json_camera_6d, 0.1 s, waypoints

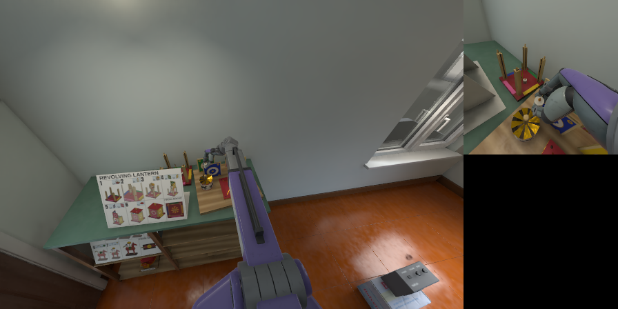R -159 58 957, -38 86 35, -59 -52 62, 15, tips 15 32 122, 21 61 122, 4 62 122, -12 56 120, -27 58 108. Base. Camera 860, 0 -76 -65
{"arm": {"position": [-0.159, 0.058, 0.957], "rotation": [-0.711, -0.026, -0.703, -0.592, -0.516, 0.619], "gripper": 0.015, "thumb": [0.015, 0.032, 0.122], "index": [0.021, 0.061, 0.122], "middle": [0.004, 0.062, 0.122], "ring": [-0.012, 0.056, 0.120], "little": [-0.027, 0.058, 0.108]}, "base": [0.000, 0.000, 0.000]}

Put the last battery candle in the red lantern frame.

{"arm": {"position": [-0.255, 0.027, 0.964], "rotation": [-0.679, 0.002, -0.735, -0.638, -0.498, 0.588], "gripper": 0.002, "thumb": [0.016, 0.042, 0.119], "index": [0.021, 0.055, 0.122], "middle": [0.004, 0.062, 0.122], "ring": [-0.012, 0.056, 0.120], "little": [-0.027, 0.058, 0.108]}, "base": [0.000, -0.001, 0.000]}
